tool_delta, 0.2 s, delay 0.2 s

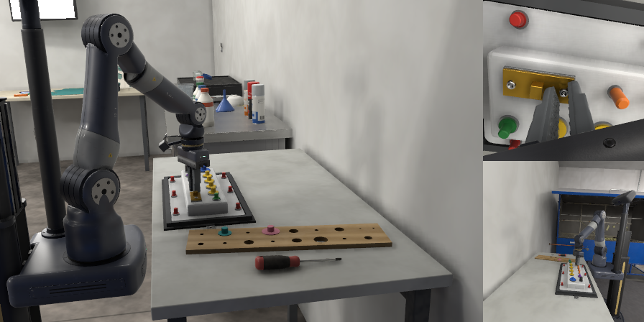R -151 458 1405, -1 100 0, -57 0 82, 13. Base. Camera 531, -1 26 97, 100 3 0

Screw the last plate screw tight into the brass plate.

R500501500500500501487 B500500500
